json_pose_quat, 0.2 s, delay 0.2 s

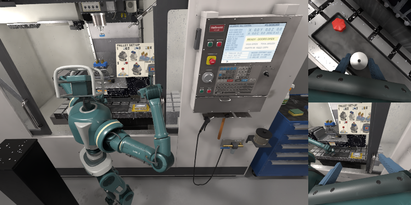R 334 -210 1453, 52 76 -39, 85 -50 17, 110. L 263 471 1005, 9 45 -89, 98 -21 -1, 54. Base. Camera -171 -826 1886, 55 63 -55, 74 -67 -3
{"right": {"position": [0.334, -0.210, 1.453], "rotation": [0.209, -0.700, -0.456, -0.509], "gripper": 0.110}, "left": {"position": [0.263, 0.471, 1.005], "rotation": [0.151, -0.759, -0.608, -0.178], "gripper": 0.054}, "base": [0.000, 0.000, 0.000]}

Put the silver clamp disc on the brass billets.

{"left": {"position": [0.263, 0.471, 1.011], "gripper": 0.041}}
